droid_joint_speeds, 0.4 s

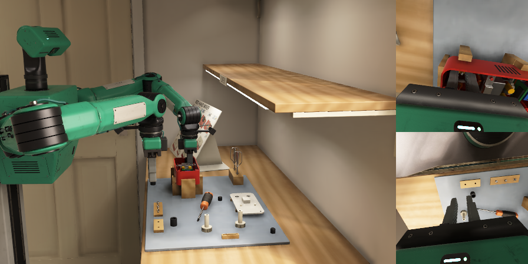R joints 115 61 -105 123 -76 89 -129, 467 -278 185, 0 1 -100, -16 99 1, 20. L joints 102 38 -109 104 -83 77 -111, 569 166 76, -1 0 -100, 9 -100 0, 14. Torso joints 607. Base. Camera 595 -1499 577, 0 98 -21, 100 -1 -1

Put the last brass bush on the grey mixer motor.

[-0.09, -0.18, 0.02, -0.36, -0.03, -0.02, 0.06, 0.74, 0.03, 0.00, 0.02, 0.00, 0.03, 0.04, 0.00, 0.74, 0.000, 0.000, 0.000, 0.000]
